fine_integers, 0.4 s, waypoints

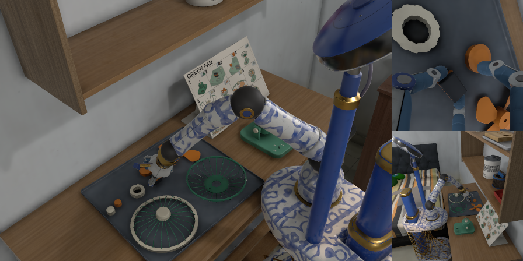R 512 395 40, 52 8 -85, 56 -79 27, 49, tips 0 -25 147, 34 19 147, -28 19 148. Base. Camera -499 849 1190, 64 -41 -65, -58 -82 -4
51230,39516,3961,27583,9785,8135,4883,0,-2486,14673,3366,1941,14653,-2767,1894,14810,0,0,0

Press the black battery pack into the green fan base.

51238,39531,3928,27583,9789,8135,5249,0,-2775,14705,3566,2041,14653,-2864,1995,14808,7,12,0
